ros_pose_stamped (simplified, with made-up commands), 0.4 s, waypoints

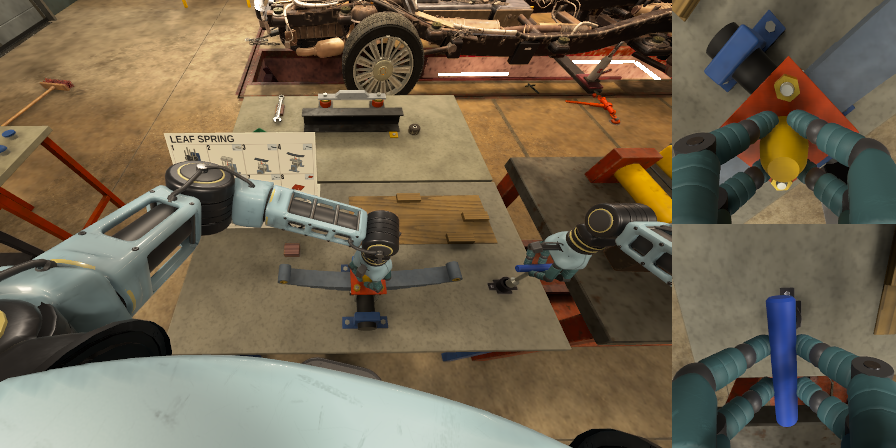R 478 -446 164, 1 0 -100, 98 20 1, 11, tips 19 -14 130, 19 13 131, -19 15 130, -19 -13 130. L 372 -20 154, 2 0 -100, -54 -84 -1, 5, tips 20 10 129, 19 -12 129, -19 -10 129, -19 11 128. Base. Head 12 57. Camera 120 12 774, 53 11 -84, 20 -98 0
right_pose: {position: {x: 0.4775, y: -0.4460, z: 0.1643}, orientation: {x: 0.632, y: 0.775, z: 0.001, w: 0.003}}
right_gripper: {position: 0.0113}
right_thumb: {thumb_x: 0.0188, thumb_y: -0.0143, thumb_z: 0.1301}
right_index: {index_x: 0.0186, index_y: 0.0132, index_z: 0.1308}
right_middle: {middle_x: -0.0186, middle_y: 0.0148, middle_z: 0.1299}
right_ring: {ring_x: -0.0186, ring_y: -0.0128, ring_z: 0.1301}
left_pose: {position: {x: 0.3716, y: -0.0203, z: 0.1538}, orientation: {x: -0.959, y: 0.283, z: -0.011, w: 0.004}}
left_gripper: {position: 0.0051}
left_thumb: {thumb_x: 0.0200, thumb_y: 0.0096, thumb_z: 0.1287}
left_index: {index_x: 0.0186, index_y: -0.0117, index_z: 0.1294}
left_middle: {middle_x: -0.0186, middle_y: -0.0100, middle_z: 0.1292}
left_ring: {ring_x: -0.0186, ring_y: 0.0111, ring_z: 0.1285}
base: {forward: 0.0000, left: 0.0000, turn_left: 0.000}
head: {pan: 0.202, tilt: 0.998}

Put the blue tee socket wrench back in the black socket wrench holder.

right_pose: {position: {x: 0.4814, y: -0.4452, z: 0.1583}, orientation: {x: 0.631, y: 0.776, z: 0.001, w: 0.005}}
right_gripper: {position: 0.0004}
right_thumb: {thumb_x: 0.0190, thumb_y: 0.0127, thumb_z: 0.1160}
right_index: {index_x: 0.0176, index_y: -0.0248, index_z: 0.1048}
right_middle: {middle_x: -0.0196, middle_y: -0.0242, middle_z: 0.1019}
right_ring: {ring_x: -0.0196, ring_y: 0.0231, ring_z: 0.1061}
left_pose: {position: {x: 0.3740, y: -0.0219, z: 0.1518}, orientation: {x: -0.960, y: 0.281, z: -0.010, w: 0.002}}
left_gripper: {position: 0.0000}
left_thumb: {thumb_x: 0.0185, thumb_y: -0.0141, thumb_z: 0.1146}
left_index: {index_x: 0.0186, index_y: 0.0245, index_z: 0.1045}
left_middle: {middle_x: -0.0156, middle_y: 0.0253, middle_z: 0.1038}
left_ring: {ring_x: -0.0186, ring_y: -0.0229, ring_z: 0.1049}
base: {forward: 0.0001, left: 0.0002, turn_left: 0.000}
head: {pan: 0.199, tilt: 0.998}
